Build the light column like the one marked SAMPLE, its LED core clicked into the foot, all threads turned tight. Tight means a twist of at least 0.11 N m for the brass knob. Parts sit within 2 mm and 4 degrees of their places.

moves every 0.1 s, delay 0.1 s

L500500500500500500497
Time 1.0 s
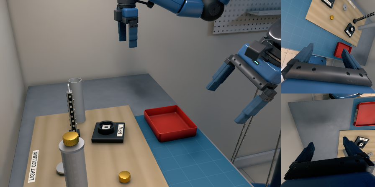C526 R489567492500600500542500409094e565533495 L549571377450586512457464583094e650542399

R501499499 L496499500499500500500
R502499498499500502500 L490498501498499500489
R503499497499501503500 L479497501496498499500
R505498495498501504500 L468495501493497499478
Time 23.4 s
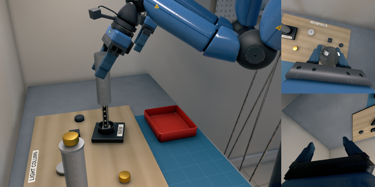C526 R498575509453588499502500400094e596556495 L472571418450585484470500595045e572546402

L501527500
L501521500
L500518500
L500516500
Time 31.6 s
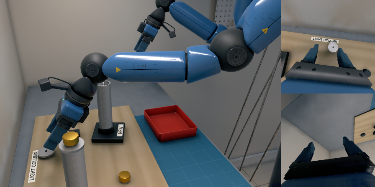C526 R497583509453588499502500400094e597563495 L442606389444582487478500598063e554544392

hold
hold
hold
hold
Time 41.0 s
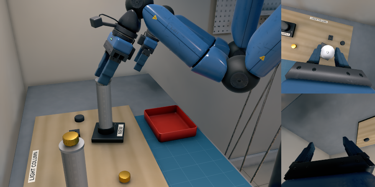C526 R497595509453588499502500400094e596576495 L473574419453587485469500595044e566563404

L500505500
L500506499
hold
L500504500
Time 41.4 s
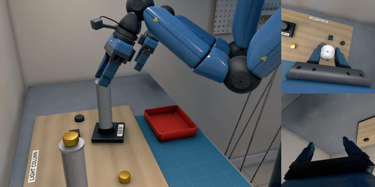C526 R498594509453588499502500400094e596576495 L473575419452586485469499595044e567563404

hold
hold
L499500500500500500500
hold
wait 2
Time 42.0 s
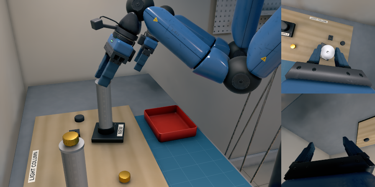C526 R497595509453588499502500400094e596576495 L473575419452586485469500595044e567563404

L500500500
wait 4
L500500500500500500518
hold
hold
hold
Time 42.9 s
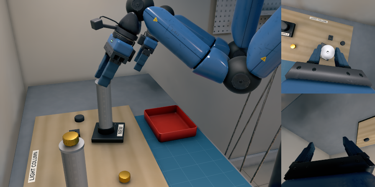C526 R497595509453588499502500400094e596576495 L473575419452586485469500595044e567563404

hold
hold
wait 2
R500498500 L500497500
R500492500e500492500 L500491500e500492500
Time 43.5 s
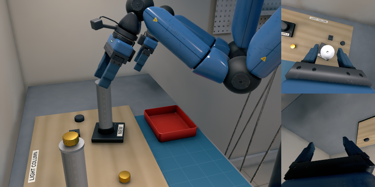C526 R497595509453588499502500400094e596576495 L473575419452586485469500595062e567563404

R500483500e501483500 L500483500e500483500
R501477500e500479500 L500477500e500478500
R501474500e498479500 L501474500e498478501
R500476500e498480500 L501476500e499479500
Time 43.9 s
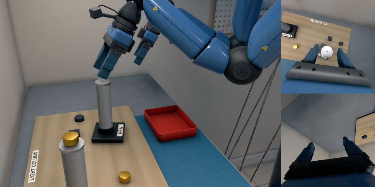C526 R497586509453588499502500400094e596570495 L473567419452586485469500595062e566557404

R500479500e499480500 L500479500e500480500
R500481500e501480500 L500482500e500481500
R500482500e501480500 L500483500e501481500
R501488500e504481499 L501488500e503482499
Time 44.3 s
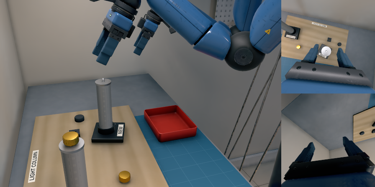C526 R497577509453588499502500400094e595561496 L473557419452586485469500595062e566548404

R501495500
L500499500
hold
hold
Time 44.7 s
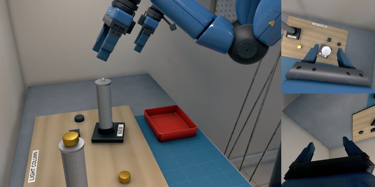C526 R498575509453588499502500400094e597556495 L473555419452586485469500595062e567543404

hold
L502503495500499500500
L505508488500499500497
L509517479500498500500
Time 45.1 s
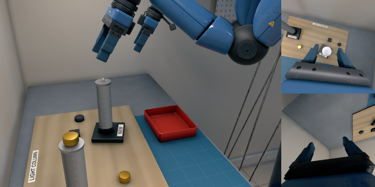C526 R497575509453588499502500400094e596556495 L474556418452586484469500595062e567544403

L512526471500496499500
L514532465500495499500
L515535463500495499494
L515537463500495499500
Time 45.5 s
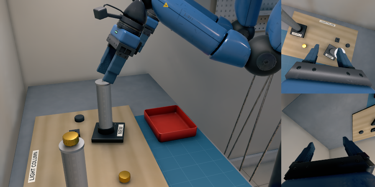C526 R497575509453588499502500400094e596556495 L479569404454587482463500593053e575549397

L515538464500495499497
L515538464500495499500
L514538465500495500497
L514538465500495500500
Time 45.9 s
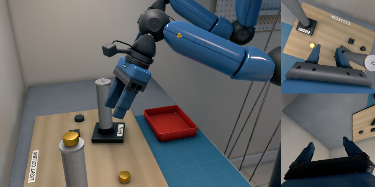C526 R497575509453588499502500400094e596556495 L486586388457588479456500590047e587553391

L514538465500495499500
L512535468500495499500
L509532474500496500500
L504529482500497500500
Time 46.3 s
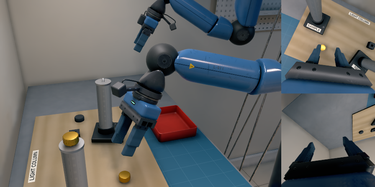C526 R498575509453588499502500400094e596556495 L491602373459588476449500586047e594555388

L499525489500499500497
L497517494500500500500
L498511497
L499505499
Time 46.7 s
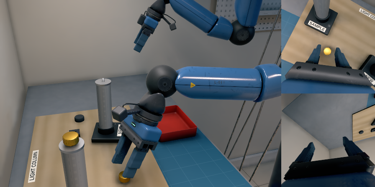C526 R497575509453588499502500400094e596556495 L491612369460588476448500585044e594555387

hold
hold
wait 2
L500503500
L500506501
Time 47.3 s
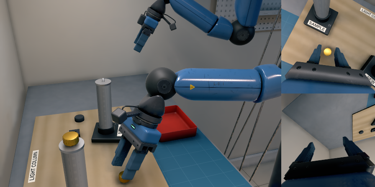C526 R498575509453588499502500400094e596556495 L491613369460588476448500585044e594554387

L500509501
L500510501
L501508500
L500505500
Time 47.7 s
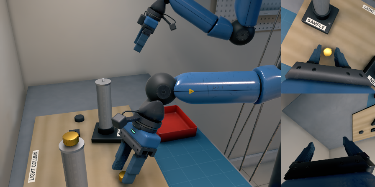C526 R497575509453588499502500400094e596556495 L491617369460588476448500585044e594554387

L500503500500499500500
hold
hold
L500499500500500500477
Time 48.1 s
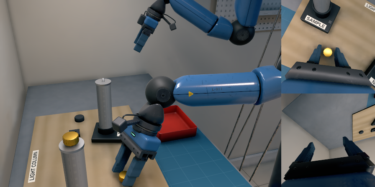C526 R497575509453588499502500400094e596556495 L491618369460588475447500585044e593554387

hold
hold
L500500500
hold
hold
